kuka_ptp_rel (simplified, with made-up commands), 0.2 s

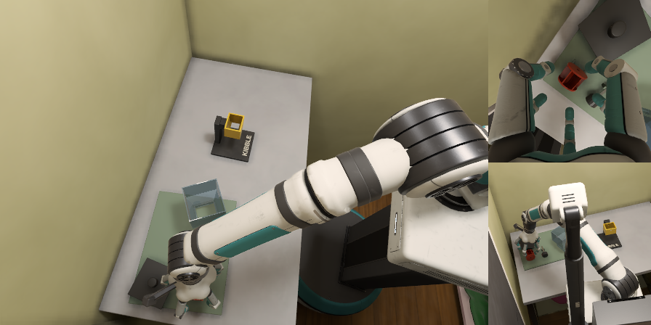R joints -35 53 80 13 43 119, 572 405 954, -2 17 -98, -7 -98 -17, 86, tips 0 -51 147, 49 -16 147, 30 42 147, -30 42 147, -49 -16 147. Torso joints 799. Base. Camera 491 407 1716, 9 -45 -89, -95 -32 6

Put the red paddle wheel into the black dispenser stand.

PTP_REL {A1 0.01, A2 2.10, A3 -0.50, A4 0.36, A5 -1.41, A6 -0.50}
GRIP(66.0)
SET_thumb({thumb_x 0.0, thumb_y 7.2, thumb_z 0.0})
SET_index({index_x -6.4, index_y 2.7, index_z 0.1})
SET_middle({middle_x -4.4, middle_y -5.4, middle_z 0.1})
SET_ring({ring_x 4.4, ring_y -5.4, ring_z 0.1})
SET_little({little_x 6.4, little_y 2.7, little_z 0.1})
